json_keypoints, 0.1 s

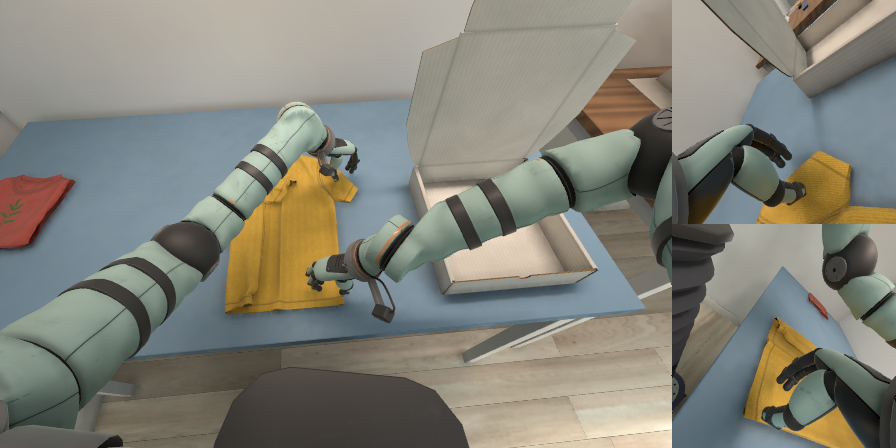R 330 39 44, 0 0 -100, 18 98 -1, 32, tips 13 17 105, 18 62 105, 4 62 105. L 621 37 50, 0 0 -100, -70 71 0, 31, tips 13 -18 105, 18 -61 105, 3 -61 105. Base. Head 5 50. Camera 126 7 572, 55 6 -83, 9 -100 -1
{"right": {"points": [330.7, 39.8, 163.9, 325.6, 13.7, 44.1, 334.9, 64.7, 43.8], "thumb": [12.7, 17.4, 104.7], "index": [17.8, 61.7, 105.1], "middle": [3.8, 62.0, 105.3]}, "left": {"points": [620.4, 37.2, 169.6, 602.8, 55.1, 49.5, 638.4, 19.3, 49.6], "thumb": [12.7, -17.7, 104.7], "index": [18.0, -61.1, 105.4], "middle": [3.4, -60.6, 105.4]}, "base": [0.0, 0.0, 0.000], "head": [0.087, 0.872]}

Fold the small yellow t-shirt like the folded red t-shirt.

{"right": {"points": [332.2, 36.8, 160.2, 323.4, 11.7, 40.4, 339.6, 61.0, 40.1], "thumb": [12.7, 16.9, 104.2], "index": [17.8, 60.7, 105.1], "middle": [3.8, 61.0, 105.3]}, "left": {"points": [617.7, 34.8, 165.0, 599.9, 52.8, 45.0, 635.7, 16.8, 45.0], "thumb": [12.5, -17.2, 104.7], "index": [18.0, -61.6, 105.5], "middle": [3.4, -60.5, 105.4]}, "base": [0.0, 0.1, 0.000], "head": [0.090, 0.872]}
